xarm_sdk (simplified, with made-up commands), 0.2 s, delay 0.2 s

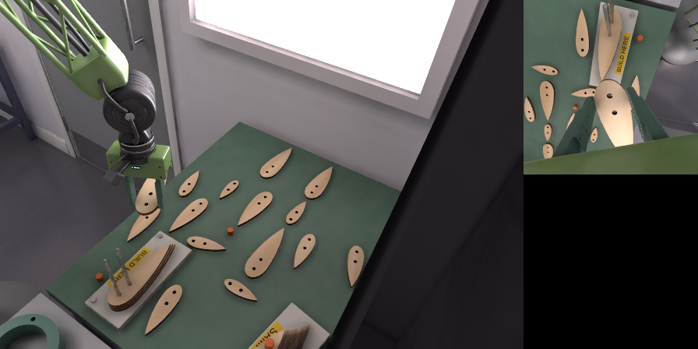R 657 -102 177, -3 -10 -99, -96 29 0, 52. Camera 763 -699 827, 16 70 -70, 98 -19 4
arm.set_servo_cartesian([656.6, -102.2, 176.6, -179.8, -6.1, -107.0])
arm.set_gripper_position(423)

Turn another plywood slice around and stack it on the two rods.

arm.set_servo_cartesian([609.1, -168.6, 198.2, -180.0, -6.5, -126.0])
arm.set_gripper_position(392)
